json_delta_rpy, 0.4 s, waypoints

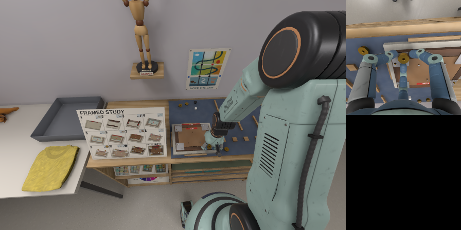R 325 -21 59, 0 0 -100, 56 83 0, 31, tips 0 -23 147, 21 12 146, -20 12 146. Base. Camera 44 205 737, 60 -4 -80, -7 -100 0

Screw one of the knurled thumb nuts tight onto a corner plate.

{"arm": {"position": {"x": 0.0, "y": -0.1, "z": -0.1}, "rotation": {"roll": 0.0, "pitch": 0.0, "yaw": 51.3}, "thumb": {"thumb_x": 0.0, "thumb_y": 0.6, "thumb_z": -0.5}, "index": {"index_x": -0.6, "index_y": -0.5, "index_z": -0.1}, "middle": {"middle_x": 0.4, "middle_y": -0.2, "middle_z": 0.0}}, "base": {"forward": 0.0, "left": -0.2, "turn_left": 0.0}}
